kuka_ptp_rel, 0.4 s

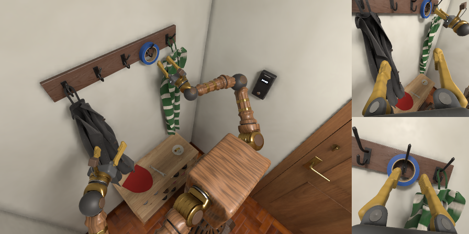R joints 128 33 84 109 10 76 93, 566 -107 1617, 92 0 40, -1 -100 1, 44. L joints 154 94 75 115 129 54 5, 390 337 1525, 71 -69 -13, -64 -71 29, 100. Torso joints 565. Camera -27 393 2155, 44 -44 -79, -69 -72 1

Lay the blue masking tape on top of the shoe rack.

R: PTP_REL {A1 -2.54, A2 -7.97, A3 -0.85, A4 -7.43, A5 -4.62, A6 0.83, A7 2.14}
L: PTP_REL {A1 0.03, A2 -0.03, A3 0.03, A4 0.08, A5 -0.06, A6 -0.02, A7 0.13}
